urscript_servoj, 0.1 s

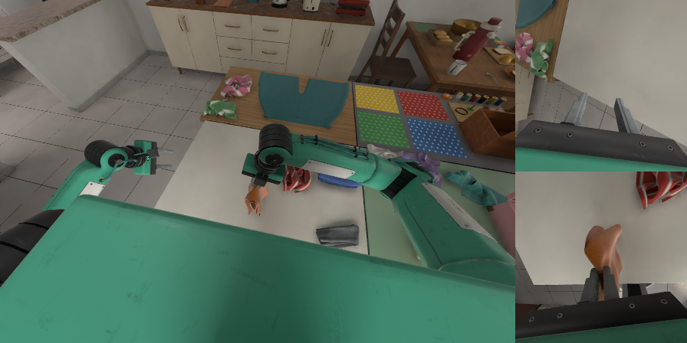R joints 61 13 -76 120 65 -98 100, 378 72 1004, 1 19 -98, -1 -98 -19, 9. L joints -29 47 25 130 -123 67 106, 434 436 961, 58 -19 -79, -81 -10 -57, 46. Torso joints 725. Base. Head 12 58. Camera 121 16 1502, 52 11 -85, 21 -98 0
servoj([1.0567, 0.2253, -1.3319, 2.0987, 1.1284, -1.7118, 1.7458]) # right
rq_move(234) # right
servoj([-0.5006, 0.8210, 0.4435, 2.2619, -2.1458, 1.1751, 1.8528]) # left
rq_move(149) # left
set_torso([0.725])
set_base([0.000, 0.000, 0.0000])
set_head([0.2081, 1.0130])

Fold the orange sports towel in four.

servoj([1.0318, 0.2574, -1.3437, 2.1570, 1.1108, -1.7086, 1.7689]) # right
rq_move(244) # right
set_base([0.000, 0.000, -0.0001])
